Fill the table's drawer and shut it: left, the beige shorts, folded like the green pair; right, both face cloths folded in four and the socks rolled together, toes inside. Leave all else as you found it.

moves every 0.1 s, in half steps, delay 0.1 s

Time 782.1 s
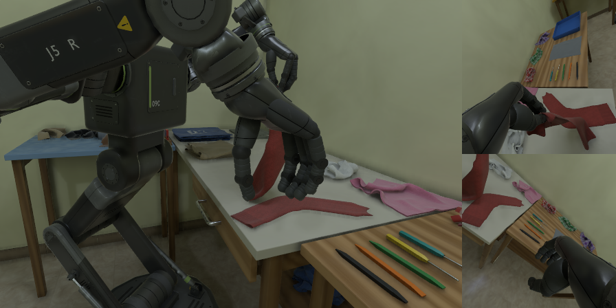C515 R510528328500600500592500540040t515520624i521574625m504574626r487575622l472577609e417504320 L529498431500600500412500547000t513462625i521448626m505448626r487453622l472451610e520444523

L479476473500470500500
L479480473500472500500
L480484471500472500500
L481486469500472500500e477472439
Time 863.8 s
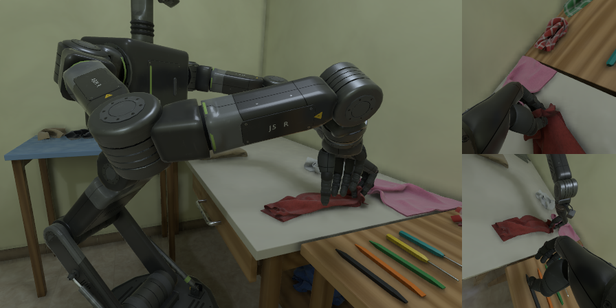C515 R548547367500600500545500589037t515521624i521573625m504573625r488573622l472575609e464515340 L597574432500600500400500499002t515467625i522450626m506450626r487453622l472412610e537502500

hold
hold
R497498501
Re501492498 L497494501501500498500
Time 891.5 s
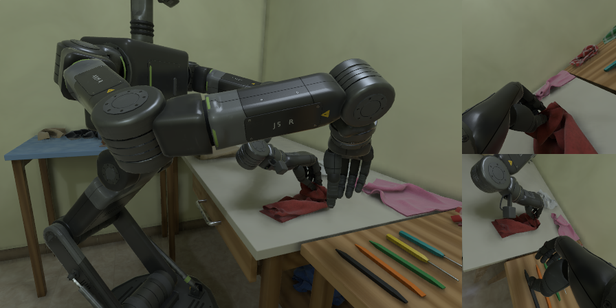C515 R548547366500600500544500590037t515521624i521573625m504573625r488573622l472575609e465513340 L561565428555581519423558475001t515462625i522445627m503447627r487452622l472451609e532508481

L488504497502496495500e491480467
L488502497e490482469
L487502499500496496500e488482468
L489504500501496494500e488486468
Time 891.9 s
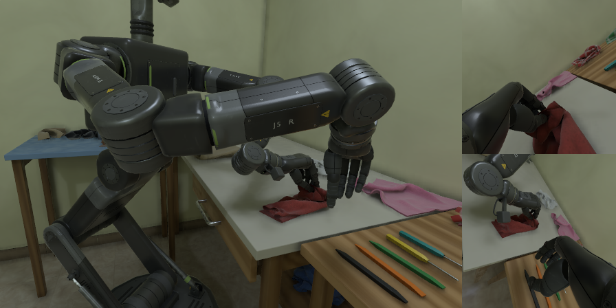C515 R548547366500600500544500590037t515521624i521573625m504573625r488573622l472575609e465513340 L559566427558579521426562474001t515462625i522445627m503447627r487452622l472451609e530503474

L489506500502496495500e487492470
L490506498502496496500e486494472
L488504497502496496500e486492472
L487504499502496496500e486494474
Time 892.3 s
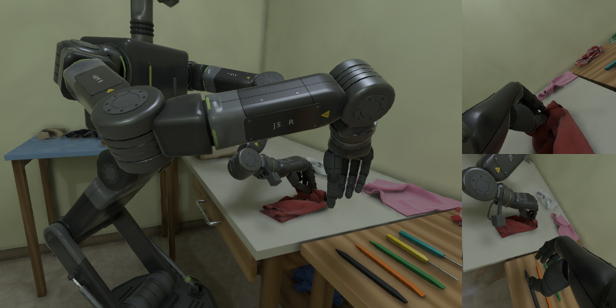C515 R548547366500600500544500590037t515521624i521573625m504573625r488573622l472575609e465513340 L557568426560576524429565473001t515462625i522445627m503447627r487452622l472451609e528501468

L489504500502498496500e487498476
Le491498485
L497500501
hold
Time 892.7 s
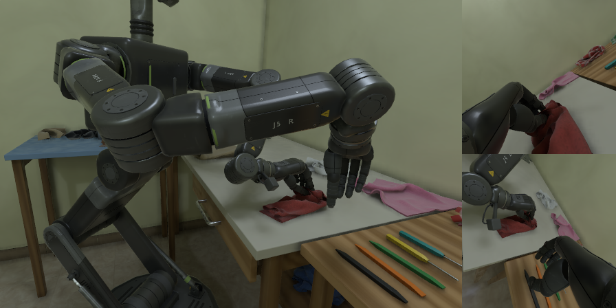C515 R548547366500600500544500590037t515521624i521573625m504573625r488573622l472575609e465513340 L555569425562575525431567472001t515462625i522445627m503447627r487452622l472451609e525500464

hold
hold
L498496504497500507500t504466483i497523490m502511494r501500500e509504515
L500494504493498515500t502479491i498511495m501501497r499492501l498492502e517506530
L502494505492498518500t500505499i499490500m501486500r498476502l497481502e520508538
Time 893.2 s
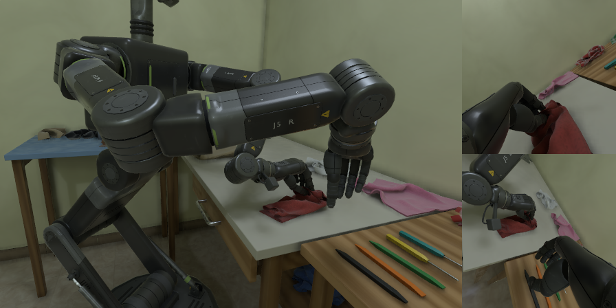C515 R548547366500600500544500590037t515521624i521573625m504573625r488573622l472575609e465513340 L555569425560576525430565472001t515462625i522445627m503447627r487452622l472451609e526500464

L501494503492500518500t500526500i500478499m501476499r499469500l500468500
L499494502492500518500t500531500i500474498m501479499r501478499
L499494502492500518500t500523500i500480498m500486499r502491498
L499494502492500518500t500508499i500491499m500492499r501494499l502494498
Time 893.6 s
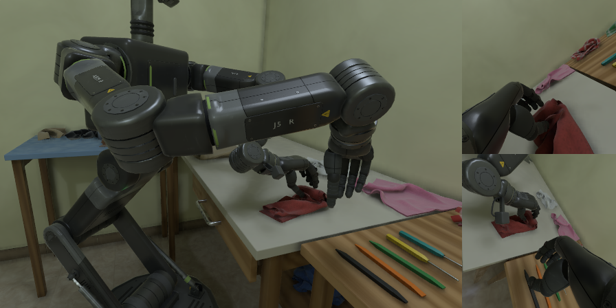C515 R548547366500600500544500590037t515521624i521573625m504573625r488573622l472575609e465513340 L555568425549585521422553468042t515482625i521425626m504425626r486423623l471421611e530500471

L499494502492500518500t500501500i500498500l501497499
L499496502490500522500t500499500
L499496502488500525500
L497494501488500527500
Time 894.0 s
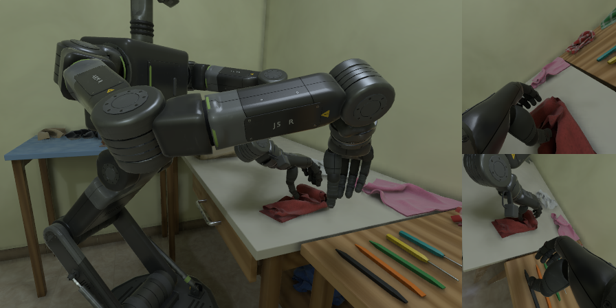C515 R548547366500600500544500590037t515521624i521573625m504573625r488573622l472575609e465513340 L554568425537592515415540465058t515490624i521417625m504417625r487417622l472415609e532498477

L493494501489500528500
L493496501489500528500
L492498499488500527500
L492498499488500527500
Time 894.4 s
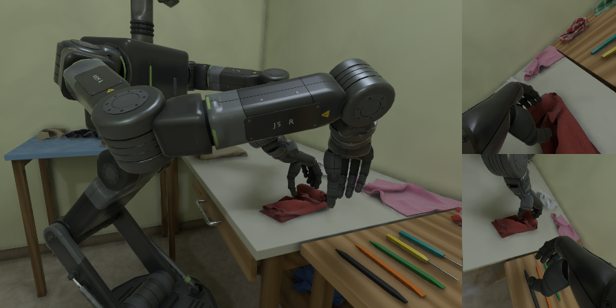C515 R548547366500600500544500590037t515521624i521573625m504573625r488573622l472575609e465513340 L553568424518598507409519462057t515489624i521417625m504417625r487417622l472415609e534497484

L489498500489500528500
L487498499492500523500
L486498496492500518500e502498510
L485498495493498515500
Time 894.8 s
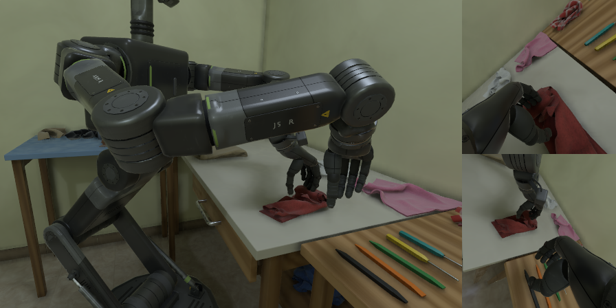C515 R548547366500600500544500590037t515521624i521573625m504573625r488573622l472575609e465513340 L550568423499600500408499462057t515489624i521417625m504417625r487417622l472415609e536498489

L485498495493498515500
L482502496493498515500
L483500494493498515500
L481502494493498515500
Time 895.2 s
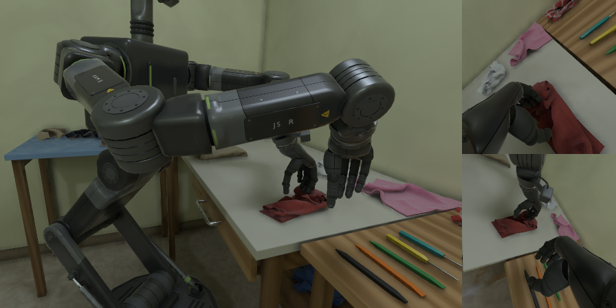C515 R548547366500600500544500590037t515521624i521573625m504573625r488573622l472575609e465513340 L546568422488599495409487461057t515489624i521417625m504417625r487417622l472415609e536498491

L483502494493498515500
L484502497493498515500
L487500499493498515500
L490500498493498515500
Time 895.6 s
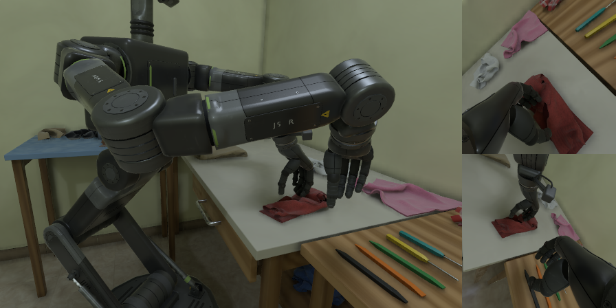C515 R548547366500600500544500590037t515521624i521573625m504573625r488573622l472575609e465513340 L543569420478597490411476460057t515489624i521417625m504417625r487417622l472415609e536500492

L492498499494500513500
L491484500498500505500
L493468501502500495500
L496448500505500489500
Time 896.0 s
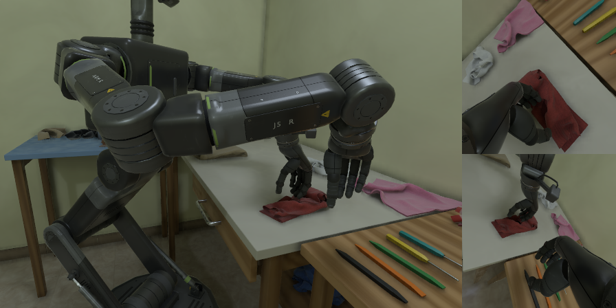C515 R548547366500600500544500590037t515521624i521573625m504573625r488573622l472575609e465513340 L541568419470595486414467461057t515489624i521417625m504417625r487417622l472415609e536501494

L496442500505500489500e500462485
L496458500
hold
hold
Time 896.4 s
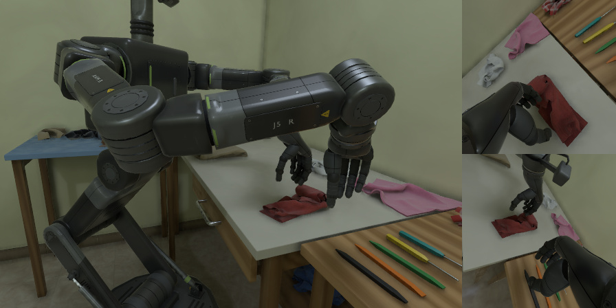C515 R548547366500600500544500590037t515521624i521573625m504573625r488573622l472575609e465513340 L540558419477597489412474460057t515489624i521417625m504417625r487417622l472415609e536494492

L501498503
hold
hold
L501496503t500505500i500495500m500495500r500494500l500495500
L505498504t500508500i500492500m500492500r500492500l500493499
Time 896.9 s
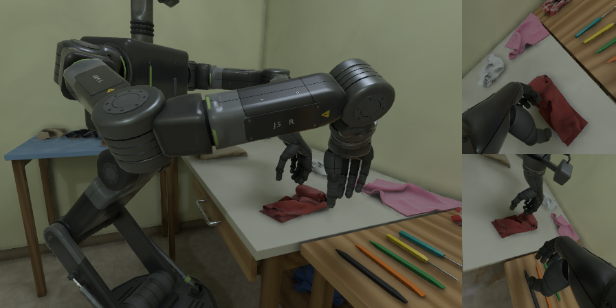C515 R548547366500600500544500590037t515521624i521573625m504573625r488573622l472575609e465513340 L540558419476597489412474460057t515489624i521417625m504417625r487417622l472415609e536494492

L510498507
L510498507i500497500l500498499
L510498507
L510498507
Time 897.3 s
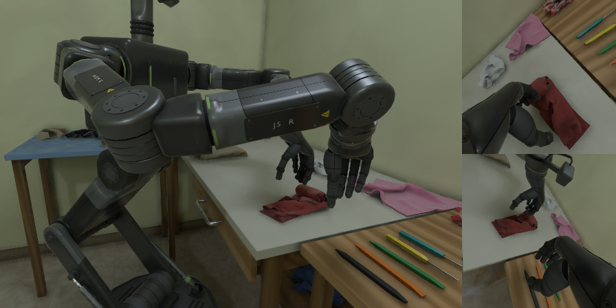C515 R548547366500600500544500590037t515521624i521573625m504573625r488573622l472575609e465513340 L542558420476597489412474460072t515497624i521409625m504409625r487409622l472409609e536494493

L510498507
L510498507499498502500
L511498505
L510498507
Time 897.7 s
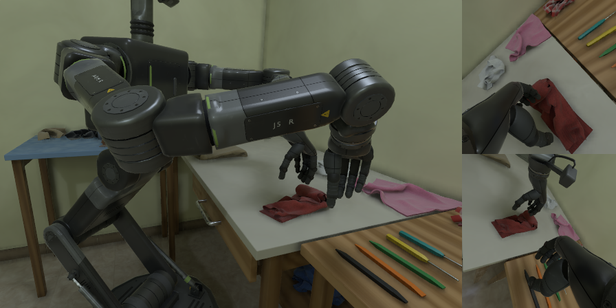C515 R548547366500600500544500590037t515521624i521573625m504573625r488573622l472575609e465513340 L544558421476596489413474459073t515497624i521409625m504409625r487409622l473411609e537494494

L510498507
L510498507
L511498505
L508498506
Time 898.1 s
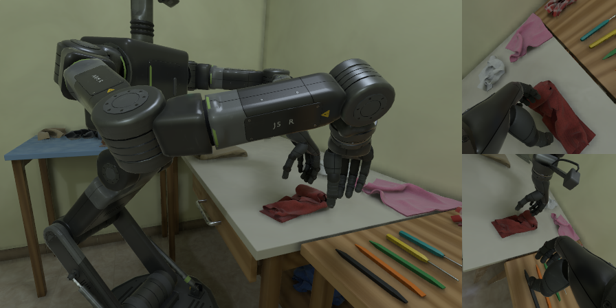C515 R548547366500600500544500590037t515521624i521573625m504573625r488573622l472575609e465513340 L547558422476596489413473459073t515497624i521409625m504409625r487409622l473411609e537494495

L508498506
L510498507
L510498507497498501500
L510498507
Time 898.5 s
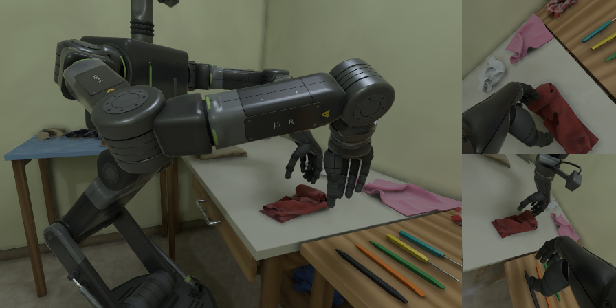C515 R548547366500600500544500590037t515521624i521573625m504573625r488573622l472575609e465513340 L549558423476596489413473459073t515497624i521409625m504409625r487409622l473411609e537494496

L510498507
L511498505
L511500505
L510500507
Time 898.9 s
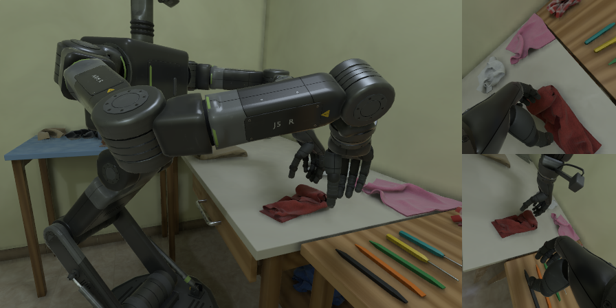C515 R548547366500600500544500590037t515521624i521573625m504573625r488573622l472575609e465513340 L551558424475596488413472459073t515497624i521409625m504409625r487409622l473411609e537495498

L510498507499498502500
L508498506
L508498506
L510500507
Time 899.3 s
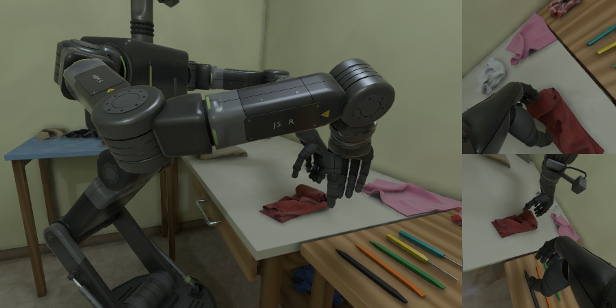C515 R548547366500600500544500590037t515521624i521573625m504573625r488573622l472575609e465513340 L554558424474596487414471458073t515497624i521409625m504409625r487409622l473411609e537495498

L510500507
L510500507500498500500
L510498507499498502500
L510498507
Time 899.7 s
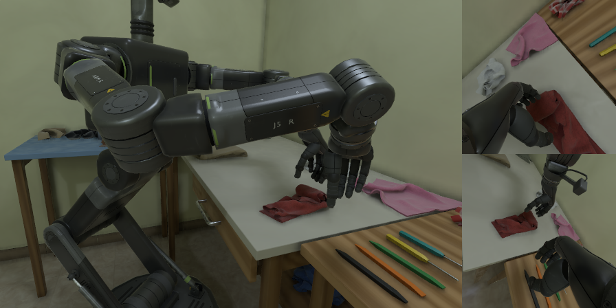C515 R548547366500600500544500590037t515521624i521573625m504573625r488573622l472575609e465513340 L556559425474596487414471458073t515497624i521409625m504409625r487409622l473411609e537495499

L510500507
L508500506
L508500506499498502500
L510500507
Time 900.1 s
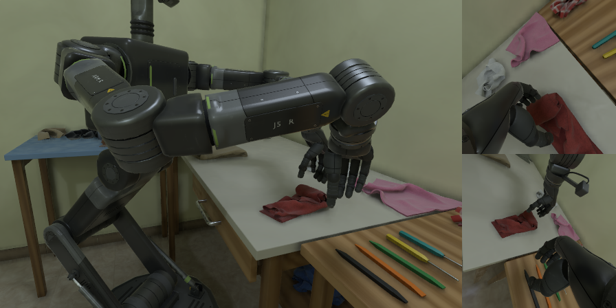C515 R548547366500600500544500590037t515521624i521573625m504573625r488573622l472575609e465513340 L558559426473595487415470457073t515497624i521409625m504409625r487409622l473411609e537495500

L510500507
L508502506
L506504505
L506506505500498500500
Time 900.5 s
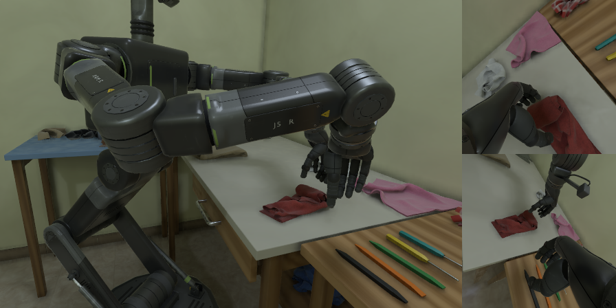C515 R548547366500600500544500590037t515521624i521573625m504573625r488573622l472575609e465513340 L560560427473595486415469457073t515497624i521409625m504409625r487409622l473411609e537496501

L506506505
L506506505
L505506504
L503508503e500498500
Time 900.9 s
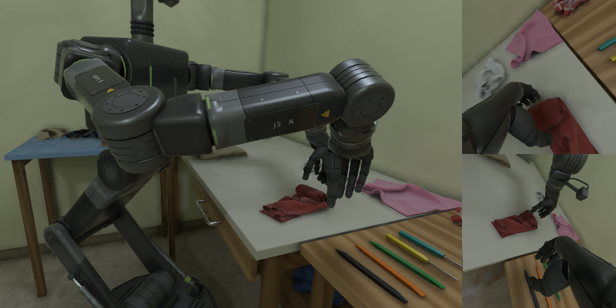C515 R548547366500600500544500590037t515521624i521573625m504573625r488573622l472575609e465513340 L562561428473595486416469456073t515497624i521409625m504409625r487409622l473411609e537497501

L503510503
L503508503500498500500
L501508503
L501510503
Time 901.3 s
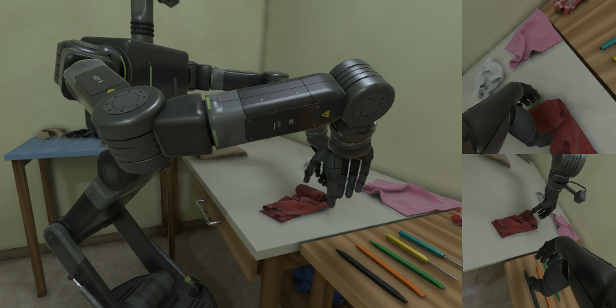C515 R548547366500600500544500590037t515521624i521573625m504573625r488573622l472575609e465513340 L563564429473595486416469456073t515497624i521409625m504409625r487409622l473411609e537497501

L501510503
L501510503
L499510502
L499510502
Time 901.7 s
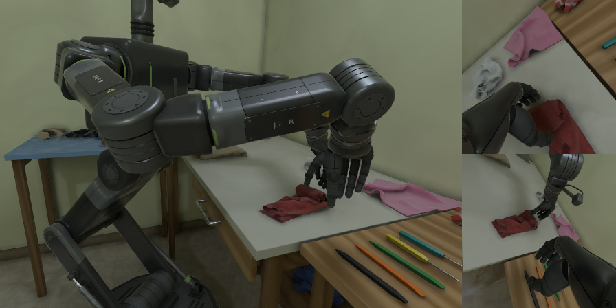C515 R548547366500600500544500590037t515521624i521573625m504573625r488573622l472575609e465513340 L564566429473595486416469455073t515497624i521409625m504409625r487409622l473411609e537498501

L499510502
L499510502
L497510501
L497508501
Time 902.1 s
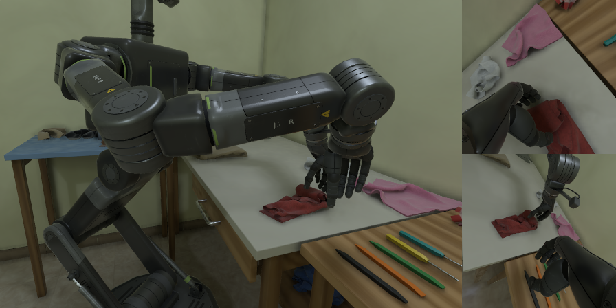C515 R548547366500600500544500590037t515521624i521573625m504573625r488573622l472575609e465513340 L564569429473595486416469455073t515497624i521409625m504409625r487409622l473411609e537500500

L499510502
L499510502
L499510502
L499510502
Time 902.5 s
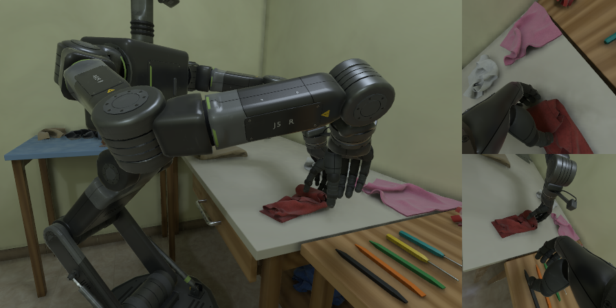C515 R548547366500600500544500590037t515521624i521573625m504573625r488573622l472575609e465513340 L564571429473595486416469455073t515497624i521409625m504409625r487409622l473411609e537501500

L499510502
L497510501
L497508501
hold
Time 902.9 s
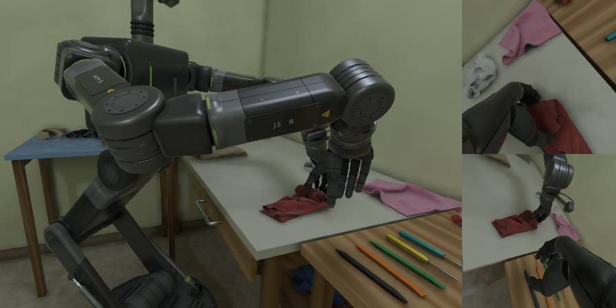C515 R548547366500600500544500590037t515521624i521573625m504573625r488573622l472575609e465513340 L564573429473595486416469455073t515497624i521409625m504409625r487409622l473411609e537503500

L499500502
hold
hold
Lt500494500i500506500m500506500r500505500l500504500
Lt500488500i500512500m500512500r500511500l500509500
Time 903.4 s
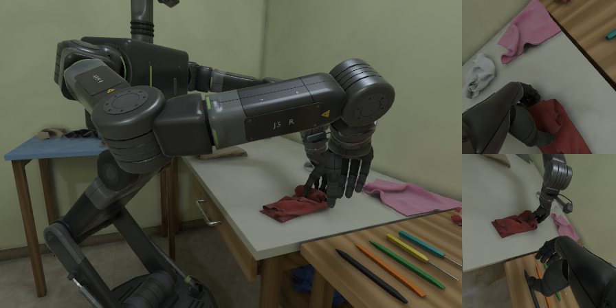C515 R548547366500600500544500590037t515521624i521573625m504573625r488573622l472575609e465513340 L564574429473595486416469455073t515497624i521409625m504409625r487409622l473411609e536503500

Lt500487500i500513500m500512500r500512500l499508499
Lt500489500i500512500m500512500r500512500l499505498
Lt500490500i500512500m500512500r500512500l499507499
L497500501t500491500i500512500m500511500r500513500l500512500
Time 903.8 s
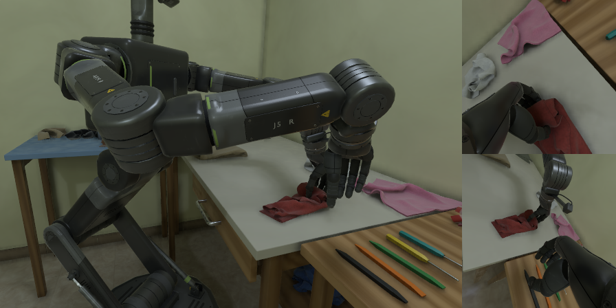C515 R548547366500600500544500590037t515521624i521573625m504573625r488573622l472575609e465513340 L564574429473595486416469455043t515483624i521425625m504425625r487424622l472422609e536503500

Lt500490500i500511500m500511500r500512500l500513500
L496500500t500490500i500505500m500504500r500506500l500505500
Lt500496500i500504500m500505500r500503500l500503500
L496500500t500496500
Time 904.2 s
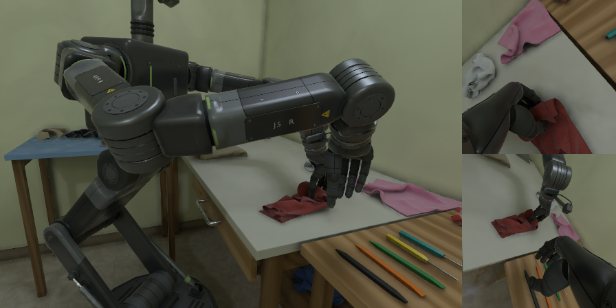C515 R548547366500600500544500590037t515521624i521573625m504573625r488573622l472575609e465513340 L563575429473595486416469455021t515472625i521437625m504436625r487437622l472434609e536503500

Lt501494498i500504499m500502500r500506500l500506500
L497500501t502481494i499510497m500504498r500506500l500507500
L497500501t502475491i499514495m500506497r500506499
L496500500t501483494i499510497m500505498
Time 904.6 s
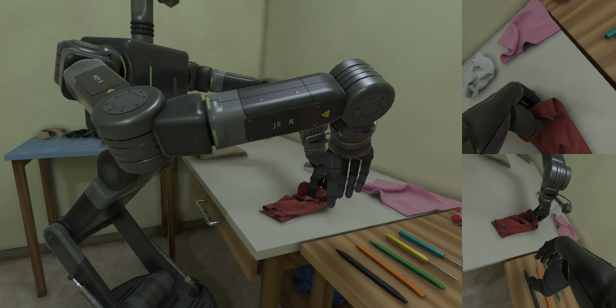C515 R548547366500600500544500590037t515521624i521573625m504573625r488573622l472575609e465513340 L563575429473595486416469455009t516464623i521441625m504439624r487442622l472440609e536503500

L496500500t501488496i500508497m500503499
Lt501492497i500507498m500502500l501501500
L497500501t501495498i500506498r501502500
L497500501t500497499i500504499m500501500l500501500
L496502500t500499500i500503499
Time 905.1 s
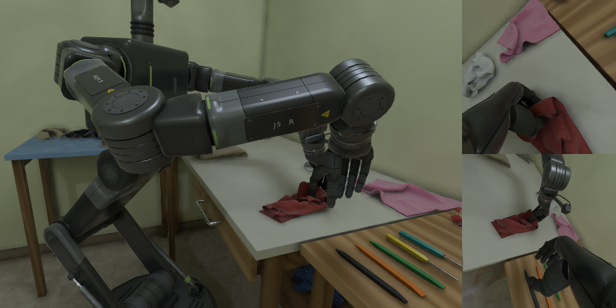C515 R548547366500600500544500590037t515521624i521573625m504573625r488573622l472575609e465513340 L563575428473595486416469455008t516464623i521441625m504440624r487444622l473442609e536504499

Lt500500501i500502500m500500501
hold
L498500499t500499500l500501500
Lm500501500r500502500l500502500
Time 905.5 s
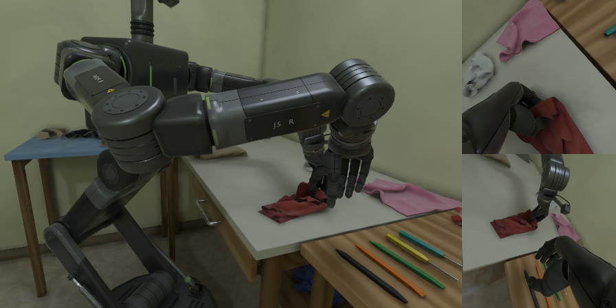C515 R548547366500600500544500590037t515521624i521573625m504573625r488573622l472575609e465513340 L562576428473595486416469455011t516466624i521441625m504440625r488445622l472443609e536504499

L497500501
Lt500499500
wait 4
Lt499499500
L497496501500500496500
L496488500504498491500
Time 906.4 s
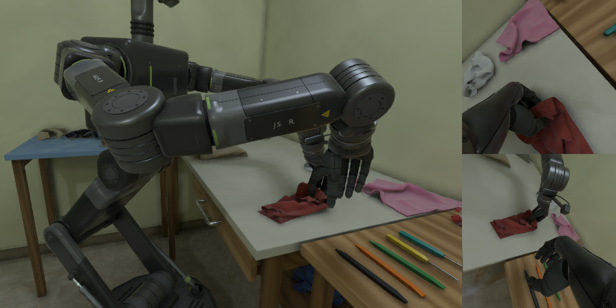C515 R548547366500600500544500590037t515521624i521573625m504573625r488573622l472575609e465513340 L562576428473595486416469455011t516467624i521441625m504441625r488446622l472445609e536504499

L494482499507498485500
L493478497508498482500e500480480
L493478497511498481500
L493478497512498479500
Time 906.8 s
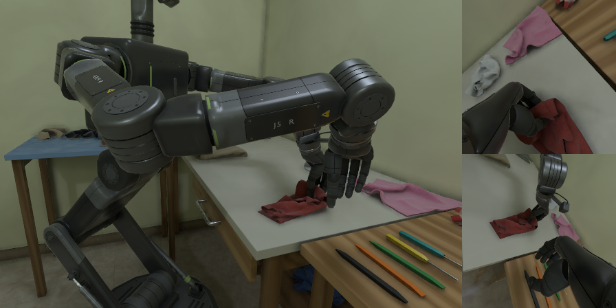C515 R548547366500600500544500590037t515521624i521573625m504573625r488573622l472575609e465513340 L562573428481598489414479453012t515468625i521442625m504441625r488446622l472445609e536502497

L490482498512498479500r500501500
L490480498513498477500
L489482495513500477500
L487484494513500477500
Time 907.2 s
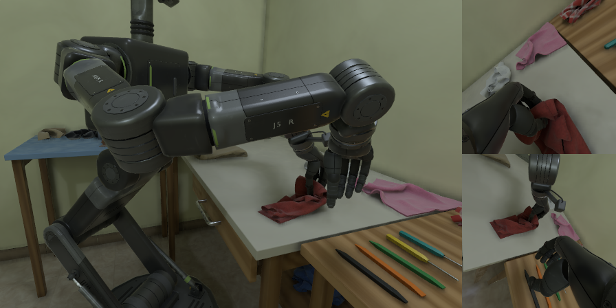C515 R548547366500600500544500590037t515521624i521573625m504573625r488573622l472575609e465513340 L561569427497600498413496451012t515468625i521442625m504441625r488447622l472445609e536499492

L487486494513500477500
L487484494513498477500
L486486496513498477500
L486488496513498477500
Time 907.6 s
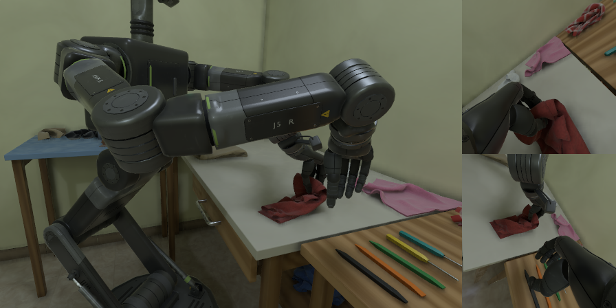C515 R548547366500600500544500590037t515521624i521573625m504573625r488573622l472575609e465513340 L559567426513599507414515451012t515468625i521442625m504441625r488447622l472445609e535498485

L486490496512500479500
L487492494511500481500e488498464
L487494494511500481500e486498463
L487494494510498483500
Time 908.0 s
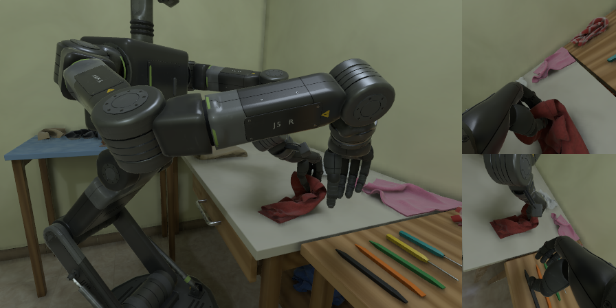C515 R548547366500600500544500590037t515521624i521573625m504573625r488573622l472575609e465513340 L557565425528595516418532453012t515468625i521442625m504441625r488447622l472445609e532498477

L490496498508498486500
L493498501
hold
hold
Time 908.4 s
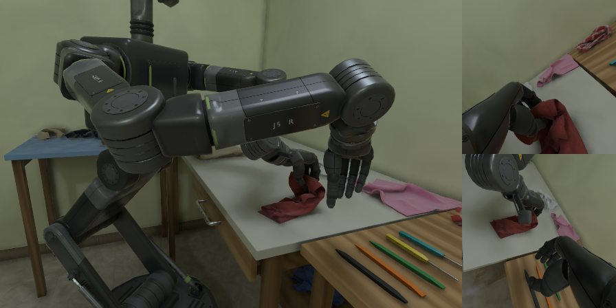C515 R548547366500600500544500590037t515521624i521573625m504573625r488573622l472575609e465513340 L556564424537590522422543454012t515468625i521442625m504441625r488447622l472445609e530498472

hold
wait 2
L494498499502500495500
L489500495505500489500
L482502492507500485500e481500460
